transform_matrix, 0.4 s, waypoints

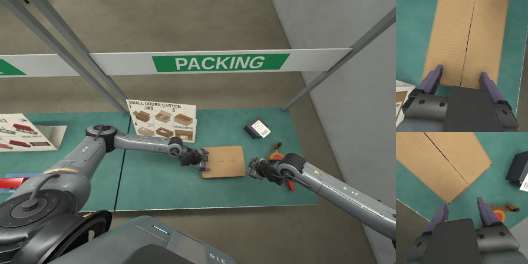R 399 -218 982, 16 8 -98, 98 -12 15, 70. L 348 17 922, 21 -45 -87, -91 -42 0, 89. Base. Head 22 69. Camera 212 21 1728, 33 14 -93, 38 -93 0
right matrix: 0.102 0.982 0.162 0.399 0.990 -0.116 0.079 -0.218 0.097 0.153 -0.984 0.982; gripper: 0.070
left matrix: 0.364 -0.906 0.214 0.348 -0.785 -0.422 -0.453 0.017 0.501 -0.003 -0.865 0.922; gripper: 0.089
base: 0.000 0.000 0.000
head: 0.385 1.202

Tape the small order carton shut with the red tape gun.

right matrix: -0.434 0.893 0.119 0.424 0.901 0.429 0.061 -0.300 0.003 0.133 -0.991 0.978
left matrix: 0.366 -0.907 0.210 0.346 -0.786 -0.422 -0.451 0.017 0.498 0.000 -0.867 0.918; gripper: 0.088
head: 0.383 1.202
